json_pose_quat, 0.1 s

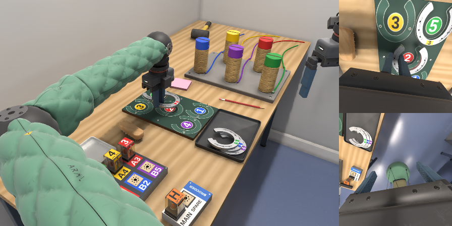R 636 -88 263, 0 0 -100, 0 -100 0, 110. L 938 285 58, 0 0 -100, 66 -75 0, 17. Camera 142 364 592, 80 -12 -59, -14 -99 1
{"right": {"position": [0.636, -0.088, 0.263], "rotation": [0.001, 1.000, 0.000, -0.001], "gripper": 0.110}, "left": {"position": [0.938, 0.285, 0.058], "rotation": [0.001, -0.936, -0.351, -0.002], "gripper": 0.017}}

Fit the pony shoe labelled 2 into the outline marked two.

{"right": {"position": [0.635, -0.088, 0.263], "rotation": [0.001, 1.000, 0.000, 0.000]}, "left": {"position": [0.936, 0.274, 0.047], "rotation": [0.000, -0.936, -0.351, -0.001], "gripper": 0.000}}
